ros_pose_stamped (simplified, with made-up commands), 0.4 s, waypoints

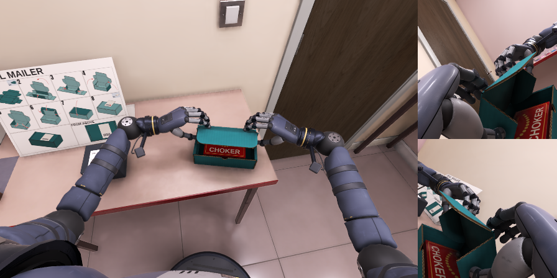R 534 -72 129, 13 76 -64, 21 61 76, 52, tips 16 14 124, 21 81 126, 4 80 126, -13 81 121, -27 83 109. L 525 100 130, 20 -74 -64, -27 58 -77, 51, tips 15 -15 125, 21 -81 125, 4 -80 125, -12 -81 122, -27 -83 109. Base. Head 9 54. Camera 122 11 662, 58 9 -81, 15 -99 0
right_pose: {position: {x: 0.5343, y: -0.0724, z: 0.1292}, orientation: {x: 0.122, y: 0.898, z: 0.423, w: 0.014}}
right_gripper: {position: 0.0517}
right_thumb: {thumb_x: 0.0155, thumb_y: 0.0138, thumb_z: 0.1242}
right_index: {index_x: 0.0212, index_y: 0.0810, index_z: 0.1256}
right_middle: {middle_x: 0.0043, middle_y: 0.0800, middle_z: 0.1255}
right_ring: {ring_x: -0.0128, ring_y: 0.0808, ring_z: 0.1214}
right_little: {little_x: -0.0274, little_y: 0.0827, little_z: 0.1091}
left_pose: {position: {x: 0.5255, y: 0.0995, z: 0.1296}, orientation: {x: -0.167, y: 0.889, z: -0.424, w: 0.034}}
left_gripper: {position: 0.0513}
left_thumb: {thumb_x: 0.0151, thumb_y: -0.0145, thumb_z: 0.1250}
left_index: {index_x: 0.0213, index_y: -0.0813, index_z: 0.1253}
left_middle: {middle_x: 0.0042, middle_y: -0.0803, middle_z: 0.1251}
left_ring: {ring_x: -0.0120, ring_y: -0.0810, ring_z: 0.1219}
left_little: {little_x: -0.0272, little_y: -0.0828, little_z: 0.1089}
base: {forward: 0.0000, left: 0.0000, turn_left: 0.000}
head: {pan: 0.149, tilt: 0.950}

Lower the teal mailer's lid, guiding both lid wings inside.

right_pose: {position: {x: 0.5312, y: -0.0732, z: 0.1233}, orientation: {x: 0.089, y: 0.899, z: 0.429, w: 0.016}}
right_gripper: {position: 0.0501}
right_thumb: {thumb_x: 0.0153, thumb_y: 0.0143, thumb_z: 0.1243}
right_index: {index_x: 0.0202, index_y: 0.0800, index_z: 0.1247}
right_middle: {middle_x: 0.0044, middle_y: 0.0800, middle_z: 0.1255}
right_ring: {ring_x: -0.0127, ring_y: 0.0809, ring_z: 0.1214}
right_little: {little_x: -0.0274, little_y: 0.0829, little_z: 0.1090}
left_pose: {position: {x: 0.5213, y: 0.1003, z: 0.1236}, orientation: {x: -0.134, y: 0.893, z: -0.428, w: 0.037}}
left_gripper: {position: 0.0505}
left_thumb: {thumb_x: 0.0156, thumb_y: -0.0152, thumb_z: 0.1251}
left_index: {index_x: 0.0213, index_y: -0.0787, index_z: 0.1253}
left_middle: {middle_x: 0.0042, middle_y: -0.0805, middle_z: 0.1251}
left_ring: {ring_x: -0.0120, ring_y: -0.0808, ring_z: 0.1219}
left_little: {little_x: -0.0272, little_y: -0.0829, little_z: 0.1089}
base: {forward: -0.0001, left: 0.0000, turn_left: 0.000}
